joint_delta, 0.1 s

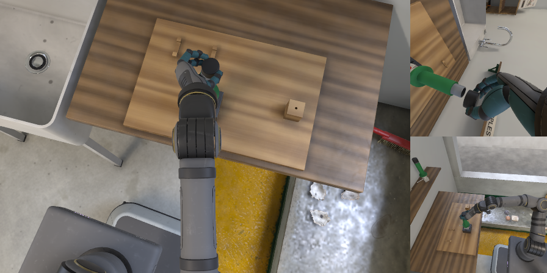R joints 94 57 109 108 -54 35 -63, 542 -85 285, 72 -31 -62, 40 92 0, 28, tips 12 17 105, 20 58 105, 5 57 105. Torso joints 539. Base. Camera 259 -181 961, 22 8 -97, 35 -94 0

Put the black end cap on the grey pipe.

R502476493515492477533485t501515497i499493498m500493498 B500500500
